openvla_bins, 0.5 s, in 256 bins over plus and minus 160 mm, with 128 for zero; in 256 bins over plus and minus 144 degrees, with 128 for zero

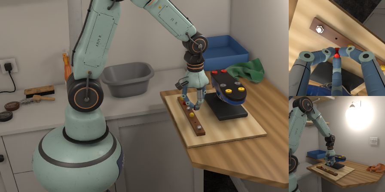R 195 35 1397, 8 88 46, -22 -43 87, 9, tips 0 -12 146, 11 6 146, -11 7 146. Base. Camera 1690, -7 -88 -46

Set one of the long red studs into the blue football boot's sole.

158 48 142 126 109 118 0 128 130 127 126 127 127 130 126 126 128 128 128
